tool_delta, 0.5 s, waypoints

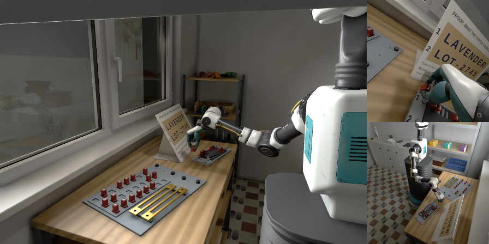R 63 449 1204, 0 100 0, -81 0 58, 5, tips 15 32 125, 16 59 126, 6 43 69, -10 41 62, -22 40 56. Base. Camera 544, 0 25 97, 100 -2 0

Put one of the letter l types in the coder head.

R299438496500500501495t500504499i500496499m500500501r500500500l500500500 B500500500
